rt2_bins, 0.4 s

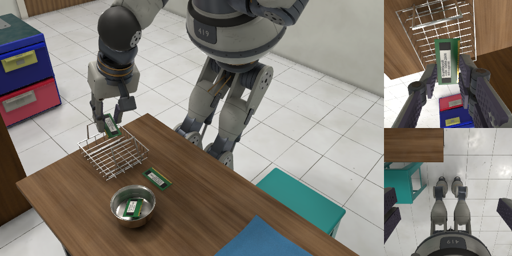R 343 19 316, 0 0 -100, 0 -100 0, 120. L 513 120 118, 2 -33 -95, 96 -26 11, 29. Camera 800 634 553, -57 -53 -63, -70 71 3

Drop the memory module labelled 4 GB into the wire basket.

0 128 128 128 128 128 128 0 128 128 106 128 128 128 206
